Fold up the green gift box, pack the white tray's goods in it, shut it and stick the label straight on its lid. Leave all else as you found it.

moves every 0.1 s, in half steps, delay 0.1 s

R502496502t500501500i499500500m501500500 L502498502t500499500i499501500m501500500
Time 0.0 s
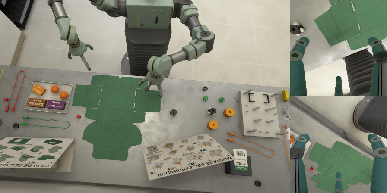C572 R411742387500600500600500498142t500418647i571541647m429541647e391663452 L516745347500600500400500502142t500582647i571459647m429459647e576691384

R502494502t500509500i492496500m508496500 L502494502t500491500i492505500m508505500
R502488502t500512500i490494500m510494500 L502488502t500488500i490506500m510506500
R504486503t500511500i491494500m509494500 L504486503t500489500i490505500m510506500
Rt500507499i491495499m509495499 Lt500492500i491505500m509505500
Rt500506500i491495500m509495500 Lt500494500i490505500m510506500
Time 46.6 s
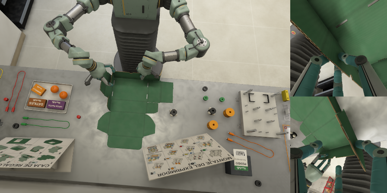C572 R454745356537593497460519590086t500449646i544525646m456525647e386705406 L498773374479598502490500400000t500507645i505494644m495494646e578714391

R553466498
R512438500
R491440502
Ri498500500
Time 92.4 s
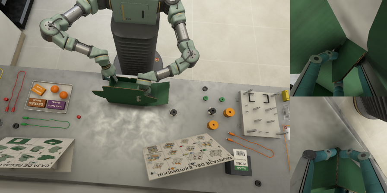C572 R450782370515597482596490527011t500486642i506506640m488511643e380697402 L501783336497599484476484404000t500506646i509496644m495498645e564720377

R499498504500500500500
Ri488486488m518490487
hold
R498498502500500502500t500510495i491487491m516492490
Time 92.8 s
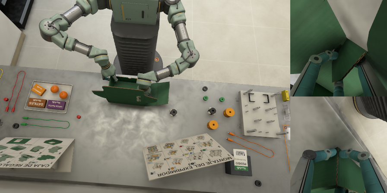C572 R450782370515597482596490527010t500486642i506506640m488511643e380697402 L501783336498599484476484404000t500506646i509496644m495498645e564720377

R502500502501502515500t500506497i495490494m512495493
R506502503505504527500t500504498i498491496m509498495
R508504502504506531500t500502500i500492498m507499497
R506504501503504527500t500501500m504501498
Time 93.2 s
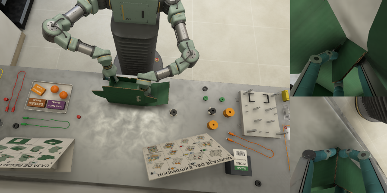C572 R450782369502599484597502525011t500484643i508503640m489511642e389692397 L500783336498599484476484404000t500506646i509496644m495498645e564720377

R504504503503502517500i499496499m502503500
Rt500501500i499497499m500503501
hold
Rt500505499i497497499m502501500
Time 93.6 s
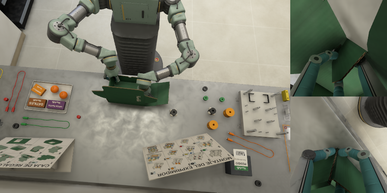C572 R450782370495599486597508524014t500483644i509502640m488513643e394690395 L501783336498599484476484404000t500506646i509496644m495498645e564720377

Ri496497499m502500500
R500500500498500500500t501507498i494496497m505498499
R500500500497500493500t501514493i486492490m515493492
R498500500497498485500t501518490i481489485m520489487
R496498499498496479500t501518490i481489485
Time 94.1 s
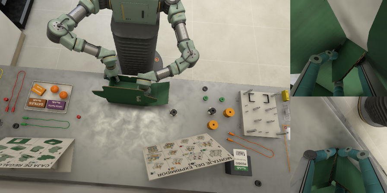C572 R450782370498599485597505524010t500485644i508501640m489512643e392691396 L501783336498599484476484404000t500506646i509496644m495498645e564720377

R496498501498496479500t501518490i480489485m521489487
R496496501496496479500t501518490
R498496502496496479500t501517491
R498496502
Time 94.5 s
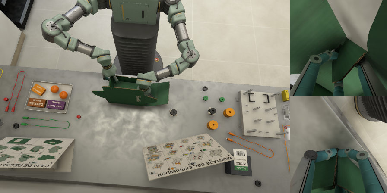C572 R449782370512598483596493526009t500487643i507502640m489513645e382696401 L501783336498599484476484404000t500506646i509496644m495498645e564720377

Rt501516491m523488485
R502496500500498498500
Rt501515491i480487483
hold
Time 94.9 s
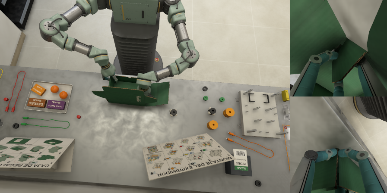C572 R449782370514597483596491527009t500487643i507503640m489513645e380697402 L501783336498599484476484404000t500506646i509496644m495498645e564720377

R502498502500500500500t501513494i485490489m520489487
R506500501502502513500t501509495i489492492m516492490
R510500502503502527500t501507497i491494495m513494493
R510500500504504531500t501505498i493495496m511496494
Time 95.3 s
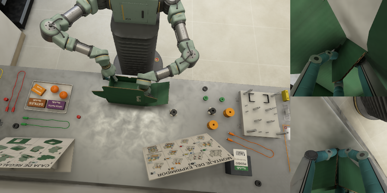C572 R450782370507598483597497526010t500486644i507503641m489513645e385694399 L500783336498599484476484404000t500506646i509496644m495498645e565720377

R510502500503504527500t501505498i494497497m508497496
R506502501503502517500t501505498i495498497m506498497
Rt501505498m504498498
Rt501505498i493498497m504499499
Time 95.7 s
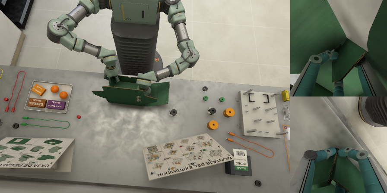C572 R450782370495599485597509524011t500484645i508502641m489512644e394690395 L501783336498599484476484404000t500506646i509496644m495498645e564720377

Rt501505498i492498496m503499499
Rt501504498
Rt501507497i491497495m507497497
R500502500500498492500t501515492i483493488m516492491
R498502500499498485500t501519489i478490483m521489486
R498500500498496479500t501519489m521489486
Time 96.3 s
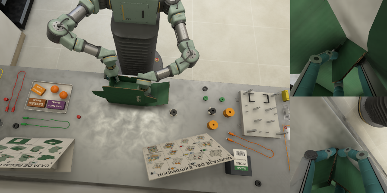C572 R450782370499599485597505524009t500485644i507502640m489512644e391691396 L501783336498599484476484404000t500506646i509496644m495498645e564720377

R498498502496496479500t501518490
R498498502496496477500t501517490m522489486
R498496502498496479500t501517490
R498496500499496485500t501516491
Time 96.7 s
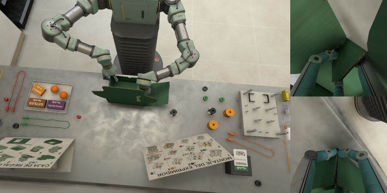C572 R450782370512598483596493526009t500487643i506503640m488513645e382696401 L501783336498599484476484404000t500506646i509496644m495498645e565720377

R500496500
hold
Rt501515492i479489483m523488484
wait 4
R502496500t501515492m524489484
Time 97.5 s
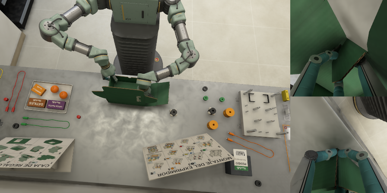C572 R449782370515597483596490527009t500487643i506503640m488513645e380697402 L501783336498599484476484404000t500506646i509496644m495498645e564720377

Rt501514492
Rt501514492i479488482
Rt501514492
Rt501514492
Rt501514493
Rt501507497i488494492m513494493
Rt500500499i499500500m501500500
Rt500499500i501501500m499501500
Rt500498500i502501500m498501500
Rt500497500i502501500m497502500
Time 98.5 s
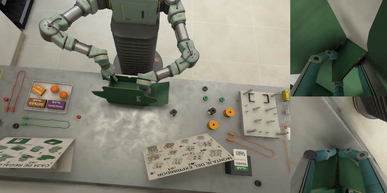C572 R449782370515597482596490527013t500484644i508504641m486514646e380697402 L501783336498599484476484404000t500506646i509496644m495498645e564720377

Rt500495501i507504502m495501500
Rt500492502i510506504m494499500
Ri510506504m494498500
Ri507505503m494497500
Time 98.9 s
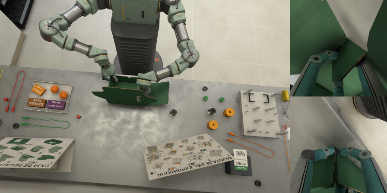C572 R450782370515597482596490528028t500477646i516508644m481516646e380697402 L501783336498599484476484404000t500506646i509496644m495498645e564720377

Ri504503502m495496501
Ri503502501m496496500
hold
hold
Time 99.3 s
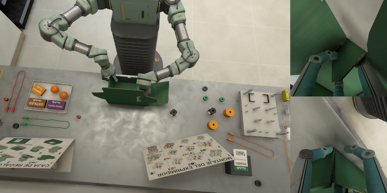C572 R450782370515597483596490528036t500475646i521512646m475513647e380697402 L501783336498599485476484404000t500506646i509496644m495498645e564720377

Rm500498500
R502498500500500502500
R503498496501502506500m501498500
R502500490502502511500
R503500486503502517500m502498500
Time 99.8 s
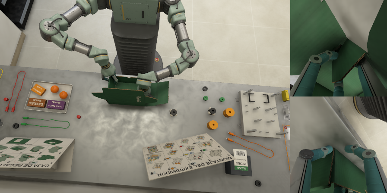C572 R450782369513598483596492527036t500475646i522512646m476513647e382696401 L501783336498599485476485404000t500506646i509496644m495498645e564720377

R503502486502502519500t500504500i496498500m500501500
R505500487500502518500
R504500491501500515500t500504500i496498500
R503498496502500511500t500499500i496498500
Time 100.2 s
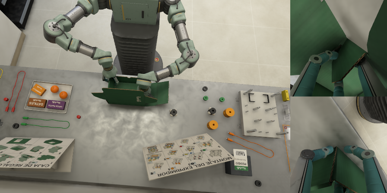C572 R450782367502599484597502526032t500478646i519511647m476514647e390693397 L501783336498599485476485404000t500506646i509496644m495498645e564720377

R502498498500502508500i496498500
R504500501501502506500i496498500
R502500500501502506500i496497500
R502500500501500506500i496497500
